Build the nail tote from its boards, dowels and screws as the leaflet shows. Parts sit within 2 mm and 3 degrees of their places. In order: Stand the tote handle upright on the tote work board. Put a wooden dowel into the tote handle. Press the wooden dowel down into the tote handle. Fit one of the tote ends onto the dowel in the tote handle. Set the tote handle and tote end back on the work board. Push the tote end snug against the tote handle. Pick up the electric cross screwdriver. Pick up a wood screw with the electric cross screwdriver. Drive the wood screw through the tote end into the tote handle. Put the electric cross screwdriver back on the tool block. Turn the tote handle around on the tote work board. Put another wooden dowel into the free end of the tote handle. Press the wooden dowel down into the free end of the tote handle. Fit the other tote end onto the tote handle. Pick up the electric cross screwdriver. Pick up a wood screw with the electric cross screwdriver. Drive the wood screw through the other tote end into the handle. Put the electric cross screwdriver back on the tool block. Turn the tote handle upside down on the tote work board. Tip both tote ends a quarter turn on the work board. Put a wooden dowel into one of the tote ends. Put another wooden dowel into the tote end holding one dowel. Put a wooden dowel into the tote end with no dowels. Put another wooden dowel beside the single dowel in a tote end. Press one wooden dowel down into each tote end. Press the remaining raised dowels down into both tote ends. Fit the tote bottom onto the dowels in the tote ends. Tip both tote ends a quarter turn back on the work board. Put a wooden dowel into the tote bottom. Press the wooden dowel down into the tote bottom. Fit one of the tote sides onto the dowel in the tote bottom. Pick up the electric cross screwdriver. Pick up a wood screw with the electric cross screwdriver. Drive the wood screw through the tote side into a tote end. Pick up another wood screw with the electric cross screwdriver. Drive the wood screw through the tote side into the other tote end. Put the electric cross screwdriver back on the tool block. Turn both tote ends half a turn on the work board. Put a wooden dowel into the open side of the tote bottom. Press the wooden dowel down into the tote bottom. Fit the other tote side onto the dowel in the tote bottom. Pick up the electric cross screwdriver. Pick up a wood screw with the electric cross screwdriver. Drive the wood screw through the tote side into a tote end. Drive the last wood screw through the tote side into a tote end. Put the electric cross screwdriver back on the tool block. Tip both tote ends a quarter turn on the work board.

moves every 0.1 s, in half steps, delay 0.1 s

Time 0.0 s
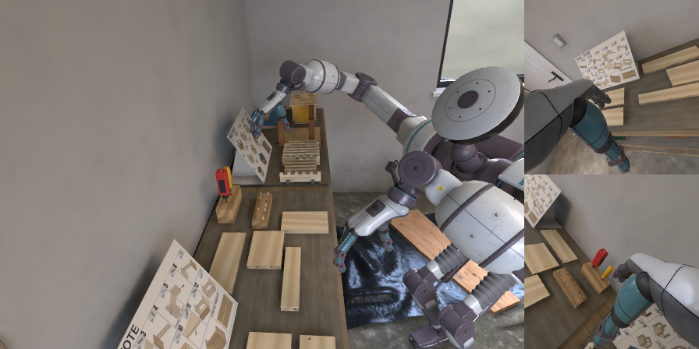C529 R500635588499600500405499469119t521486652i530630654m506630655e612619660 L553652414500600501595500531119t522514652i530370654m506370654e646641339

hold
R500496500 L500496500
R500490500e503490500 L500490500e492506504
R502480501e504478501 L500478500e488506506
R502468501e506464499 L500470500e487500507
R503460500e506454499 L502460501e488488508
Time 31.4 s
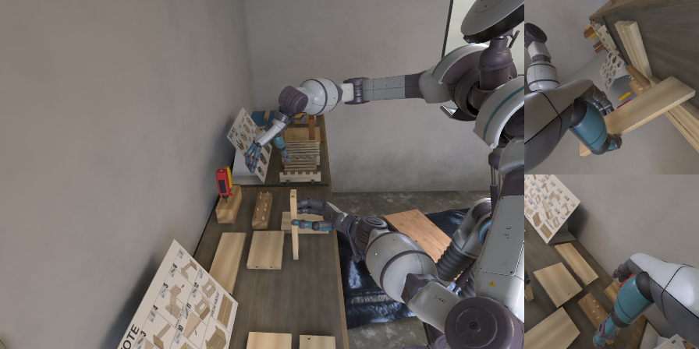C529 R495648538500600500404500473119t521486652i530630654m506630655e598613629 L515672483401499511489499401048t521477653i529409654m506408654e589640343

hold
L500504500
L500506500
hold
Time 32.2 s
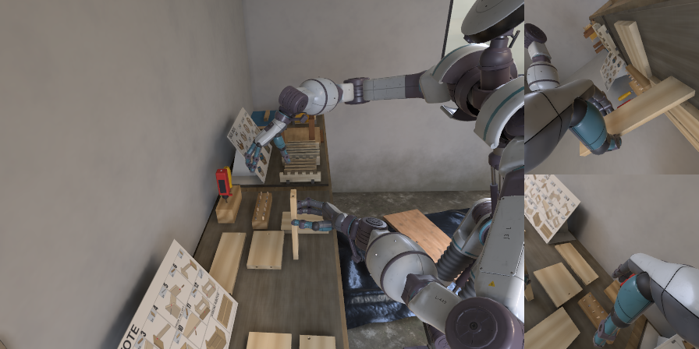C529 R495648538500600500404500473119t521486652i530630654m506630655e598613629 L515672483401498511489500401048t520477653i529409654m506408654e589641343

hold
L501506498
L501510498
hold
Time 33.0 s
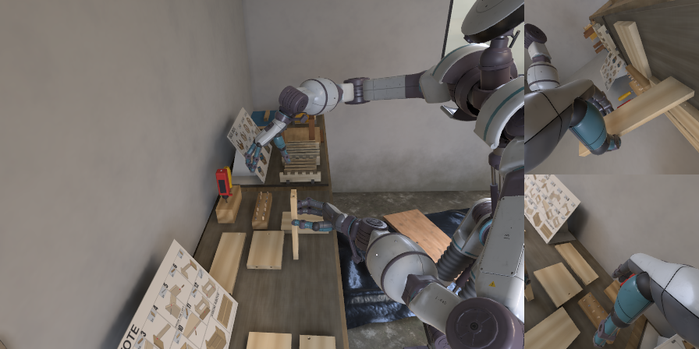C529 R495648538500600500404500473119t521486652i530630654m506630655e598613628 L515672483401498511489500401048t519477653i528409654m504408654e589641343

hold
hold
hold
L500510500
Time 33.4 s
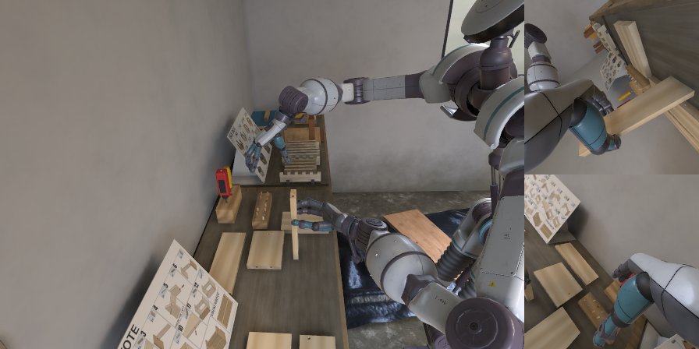C529 R495648538500600500404500473119t521486652i530630654m506630655e598613629 L515672483401498511489500401048t519477653i528409654m504408654e589641343

hold
hold
hold
hold
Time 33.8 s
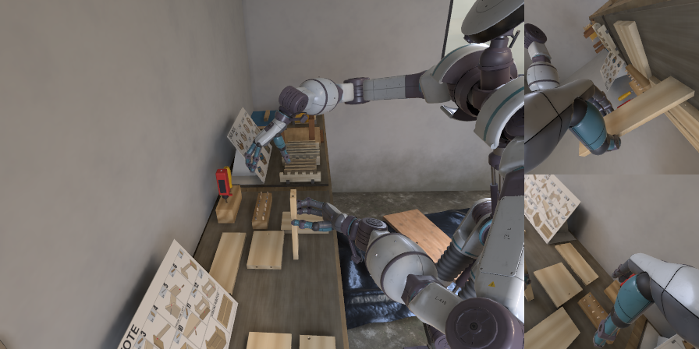C529 R495647538500600500404500473119t521486652i530630654m506630655e598613628 L515672483401498511489500401048t518477653i528409654m504408654e589641343

Lt508458488i502528493
hold
hold
hold
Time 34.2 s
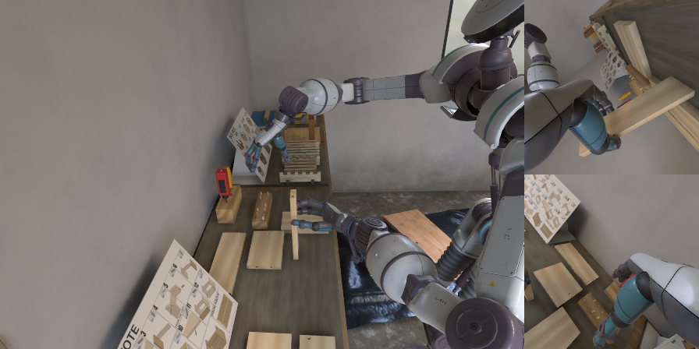C529 R495647538500600500404500473119t521486652i530630654m506630655e598613629 L515672483401498511489500401048t519477653i530409654m504408654e589641343

hold
hold
hold
hold
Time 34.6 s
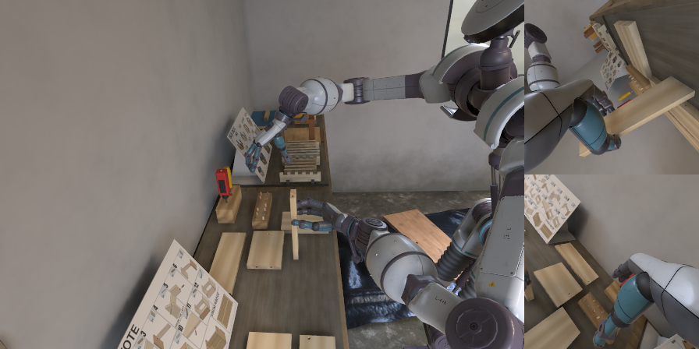C529 R495647538500600500404500473119t521486652i530630654m506630655e598613629 L515672483401498511489500401048t519477653i531409655m504408654e589641343

hold
Lt509458487
hold
hold
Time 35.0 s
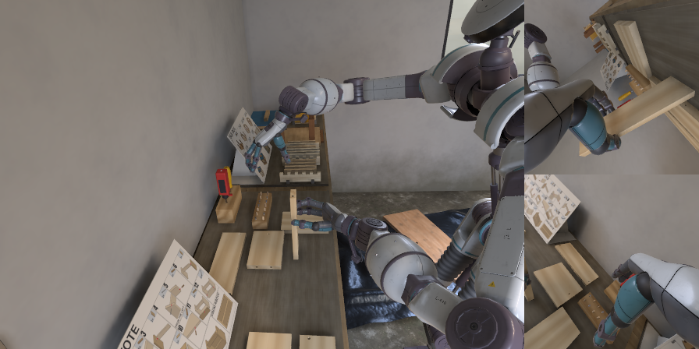C529 R495647538500600500404500473119t521486652i530630654m506630655e598613629 L515672483401498511489500401048t519477653i531409655m504408654e589641343

Ri499500500m500498500
Ri497500500m500476498
Ri494500500m500446482
Ri493500499m502432454
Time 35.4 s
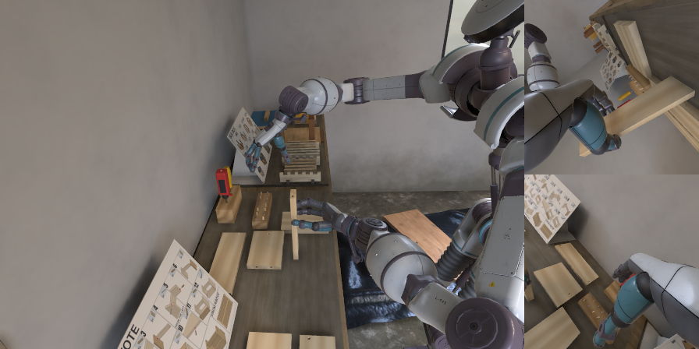C529 R495647538500600500404500473119t521486652i529630654m506625654e598613629 L515672483401498511489500401048t519477653i531409655m504408654e589641343

Rm503450448
Rm502477462
Lt510458487i498528492
Rm500498492
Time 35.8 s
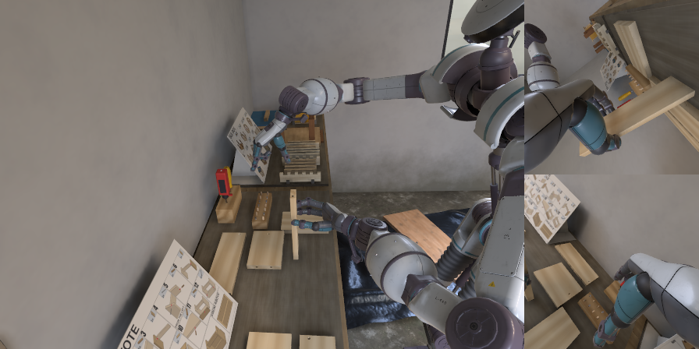C529 R495647538500600500404500473084t521486652i522626654m508556602e598613629 L515672483401498511489500401048t519477653i531409655m504408654e589641343

Rm500500494
hold
hold
hold
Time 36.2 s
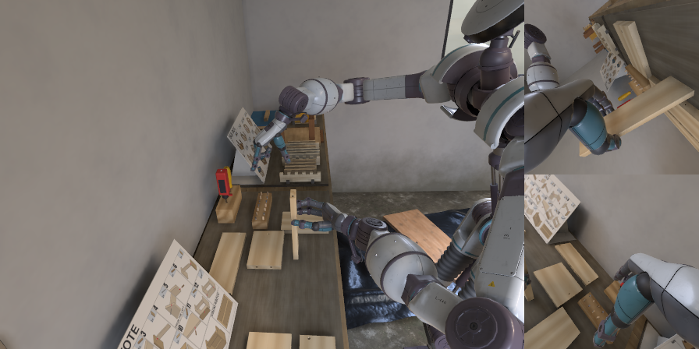C529 R495647538500600500404500473083t521486652i522626654m508554594e598613629 L515672483401498511489499401048t519477653i529409654m504408654e589641343

hold
R498506499t500502501i499497501
R497510497500498500500t500506501i499493500
R494518495499496502500t500509501i500491500
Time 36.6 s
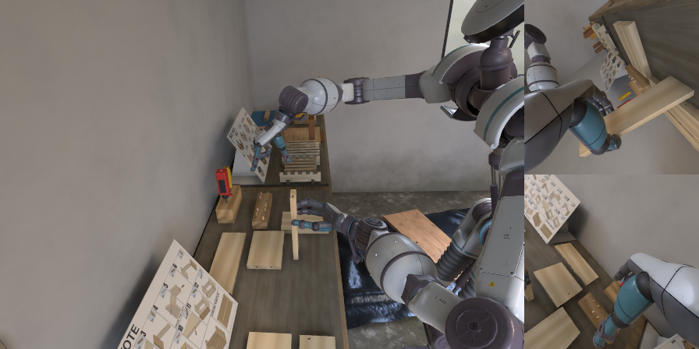C529 R495648538500600500404500473083t521486652i522625654m508554593e598613628 L515672483401498511489499401048t519477653i529409654m504408654e589641343

R491522495499494502500t500511501i500490500
R491528495499492502500t500511501i500491500
R491530495497492503500i500490500
R492530494497494503500t500504499i500489496
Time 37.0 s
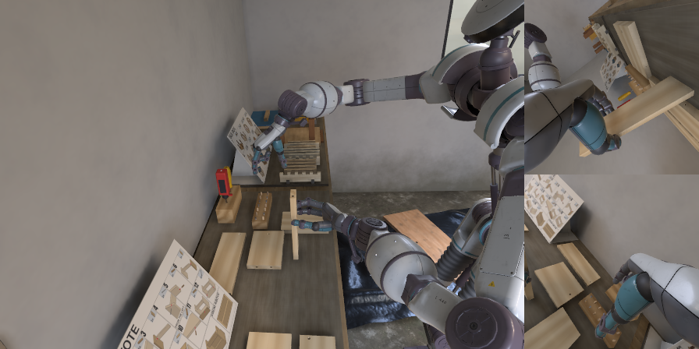C529 R494651537499600500405499469064t522499655i521612655m508554593e599615628 L515672483401498511489499401048t519477653i529409654m504408654e589641343

R492530494497494503500t500506499i501490491
R491528492499492504500t500509500i502490486
R491532492500492503500t500509498i503491484
R491530492499492502500t500509494i502491489
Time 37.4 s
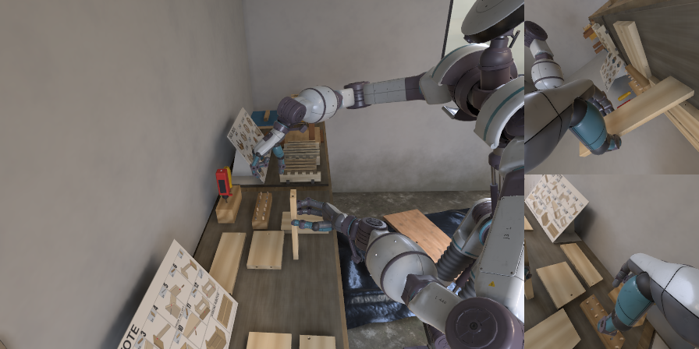C529 R493657536497600498407496464049t522507653i523598646m508554593e599618627 L515672483401498511489499401048t519477653i529409654m504408654e589641343

R489530494497494503500t501510487i501491495 Lt511458487m502515496
R491530495497494503500t502511482i501490499
R492530494497492503500t502510485i502490500
R492528494497492503500t501509492i501495500
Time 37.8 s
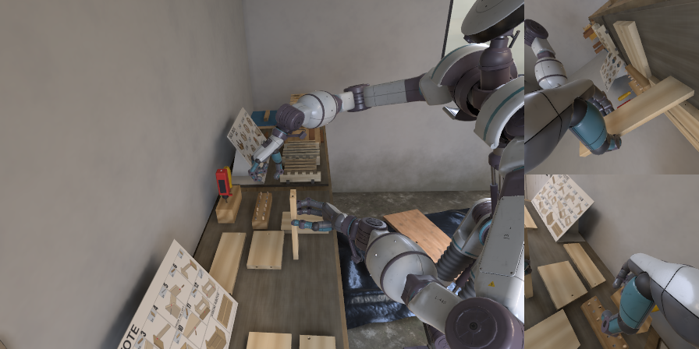C529 R491663535495600497409494460029t523520642i525586636m508554593e600621627 L515672483401498511489499401048t520477653i529409654m505408654e589641343

R489528494497494503500t500510497i500495500
R489530494499494502500i500497500e500506497
R491530492500492503500t500506500
R491528492499492504500t500502500
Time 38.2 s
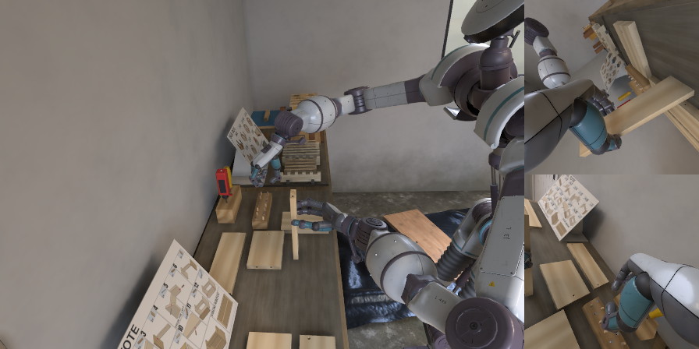C529 R489668533494600496411492456016t524530633i526579636m508554593e600624626 L515672483401498511489499401048t520477653i529409654m505408654e589641343

R492532494497492503500t500502500
R491530495497494503500t500503500
R489528494497494503500t500504500
R491530492499492502500t501503499i501497499m500500499
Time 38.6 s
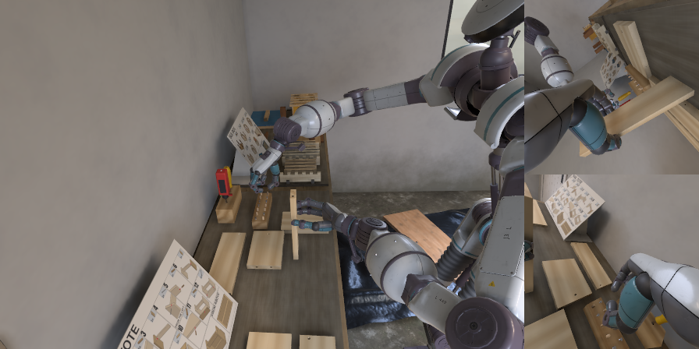C529 R488674532492599495414490451010t524535633i526578636m508554593e600626625 L515672483401498511489499401048t520477653i529409654m505408654e589641343

R491530492499492502500t500500499i500500499
R491528492497492503500t500501500i500501500
R491530495497494503500
R491530495499494504500m500500501
